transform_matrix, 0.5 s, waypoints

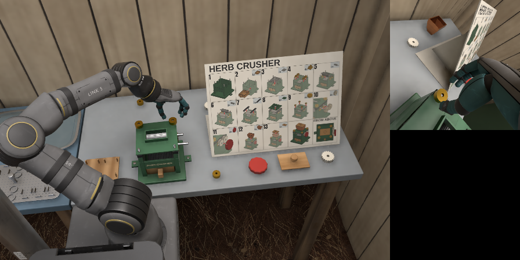R 401 -106 167, 0 0 -100, 18 -98 0, 38, tips 11 13 104, 18 63 105, 3 65 106. Base. Camera -371 -164 956, 66 0 -75, -6 -100 -5
matrix: 0.985 0.175 0.000 0.401 0.175 -0.985 0.005 -0.106 0.001 -0.005 -1.000 0.167; gripper: 0.038; thumb: 0.011 0.013 0.104; index: 0.018 0.063 0.105; middle: 0.003 0.065 0.106
base: 0.000 0.000 0.000

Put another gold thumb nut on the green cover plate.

matrix: 0.184 0.983 0.000 0.413 0.983 -0.184 -0.001 -0.099 -0.001 0.000 -1.000 0.171; gripper: 0.051; thumb: 0.013 0.007 0.104; index: 0.018 0.070 0.106; middle: 0.003 0.072 0.105
